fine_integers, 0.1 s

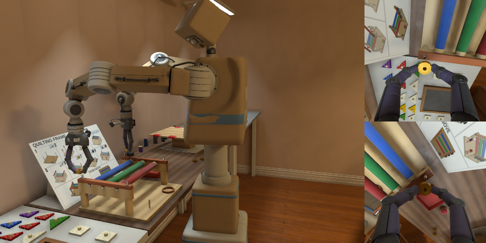R 439 -92 172, 0 1 -100, 66 -75 0, 22, tips 0 -21 145, 0 18 146. L 496 233 172, 0 0 -100, -100 -2 0, 22, tips 0 19 145, 0 -20 146. Base. Camera -154 1195 548, 24 -95 -18, -97 -24 -3
43927,-9184,17245,-29320,-11132,-7,2211,0,-2055,14494,0,1816,14568,49633,23282,17216,22460,-21928,47,2183,0,1861,14530,0,-1981,14630,0,0,0

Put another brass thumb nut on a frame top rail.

43993,-9073,17211,-29320,-11133,-9,742,0,28,13601,0,-1002,13258,49665,23365,17158,22457,-21926,53,724,0,-125,13646,0,1126,13165,8,27,4
